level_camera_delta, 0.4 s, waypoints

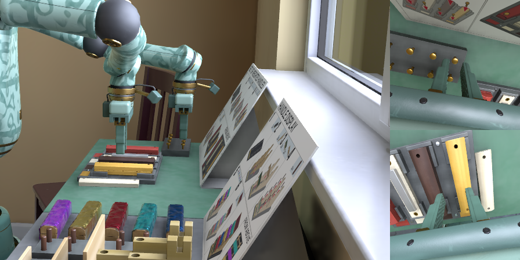R -169 381 1565, 0 100 1, 0 1 -100, 36. L -19 397 1819, 0 100 0, -2 0 -100, 21. Camera 460, 1 21 98, 100 -4 0

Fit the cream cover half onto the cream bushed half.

R498525434499499500499 L500500500500500500500
